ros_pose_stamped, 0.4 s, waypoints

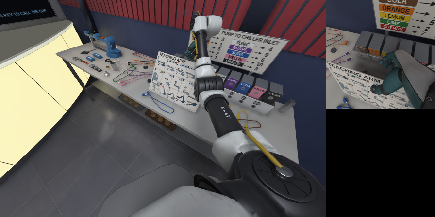R 664 -480 283, 33 51 -79, 47 -82 -33, 65, tips 15 7 125, 21 87 126, 4 86 126, -13 87 122, -27 83 111. Base. Head -25 48. Camera 80 -38 600, 58 -28 -77, -42 -91 1
pose: {position: {x: 0.6637, y: -0.4795, z: 0.2830}, orientation: {x: -0.926, y: -0.197, z: -0.228, w: 0.229}}
gripper: {position: 0.0646}
thumb: {thumb_x: 0.0153, thumb_y: 0.0072, thumb_z: 0.1246}
index: {index_x: 0.0208, index_y: 0.0872, index_z: 0.1258}
middle: {middle_x: 0.0040, middle_y: 0.0864, middle_z: 0.1256}
ring: {ring_x: -0.0126, ring_y: 0.0874, ring_z: 0.1220}
little: {little_x: -0.0268, little_y: 0.0829, little_z: 0.1109}
base: {forward: 0.0000, left: 0.0000, turn_left: 0.000}
head: {pan: -0.436, tilt: 0.838}

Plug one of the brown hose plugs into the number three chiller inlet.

pose: {position: {x: 0.6558, y: -0.4679, z: 0.2578}, orientation: {x: -0.920, y: -0.183, z: -0.216, w: 0.271}}
gripper: {position: 0.0527}
thumb: {thumb_x: 0.0154, thumb_y: 0.0153, thumb_z: 0.1241}
index: {index_x: 0.0208, index_y: 0.0801, index_z: 0.1253}
middle: {middle_x: 0.0040, middle_y: 0.0803, middle_z: 0.1255}
ring: {ring_x: -0.0126, ring_y: 0.0810, ring_z: 0.1220}
little: {little_x: -0.0278, little_y: 0.0828, little_z: 0.1090}
base: {forward: 0.0001, left: 0.0000, turn_left: 0.000}
